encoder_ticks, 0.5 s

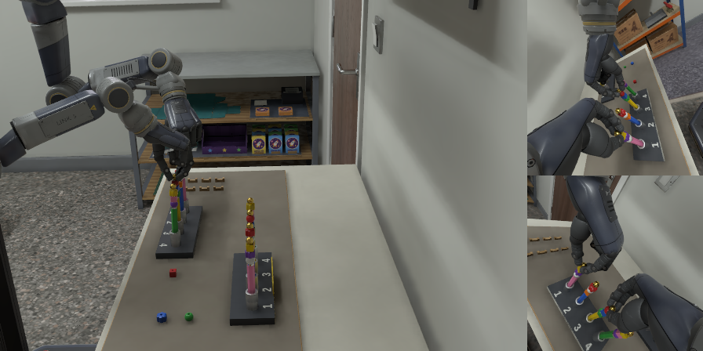R joints 10 0 -37 105 -2 -68 4, 413 -28 939, -1 1 -100, 92 40 -1, 4, tips 16 37 124, 24 57 125, 6 55 125, -10 40 59, -21 40 54. L joints 45 11 -55 99 38 -82 -53, 413 82 941, 1 1 -100, -40 92 0, 4, tips 16 -37 124, 25 -54 125, 6 -57 125, -10 -40 60, -21 -40 55. Torso joints 729. Base. Camera 631 -1270 1462, -1 92 -39, 100 0 -3
2163,2049,1623,3243,2027,1270,2092,4,16,37,124,24,57,125,6,55,125,-10,40,59,-21,40,54,2558,2170,1423,3172,2484,1117,1447,4,16,-37,124,25,-54,125,6,-57,125,-10,-40,60,-21,-40,55,729,0,0,2048

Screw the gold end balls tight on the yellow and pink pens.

1969,2197,1543,3128,1741,957,2895,0,16,50,119,23,50,123,5,48,122,-11,42,57,-21,40,52,2403,2450,1389,2916,2807,945,1032,0,15,-51,119,23,-48,123,6,-50,123,-11,-41,56,-21,-41,51,729,0,0,2048
